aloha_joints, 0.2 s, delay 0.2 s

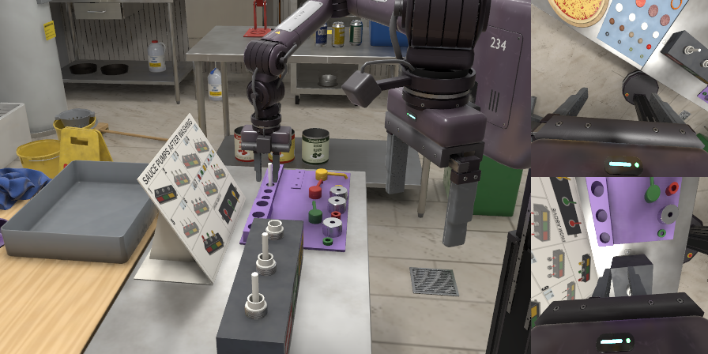R joints 110 69 -128 108 -69 1 63, 420 -357 1007, 0 0 -100, -90 44 0, 28. L joints -18 139 27 99 -81 45 123, 456 343 1297, 0 0 -100, 0 -100 0, 110. Torso joints 860. Base. Camera 774 817 1601, -26 -86 -44, -96 29 -2
[-0.321, 2.434, 0.475, 1.724, -1.412, 0.794, 2.145, 1.00, 1.925, 1.207, -2.235, 1.891, -1.211, 0.014, 1.104, 0.26, 0.860, 0.000, 0.000, 0.000]

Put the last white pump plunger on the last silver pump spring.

[-0.320, 2.440, 0.475, 1.717, -1.417, 0.800, 2.139, 1.00, 1.893, 1.441, -2.233, 1.779, -1.223, -0.032, 0.779, 0.26, 0.857, 0.000, 0.000, 0.000]
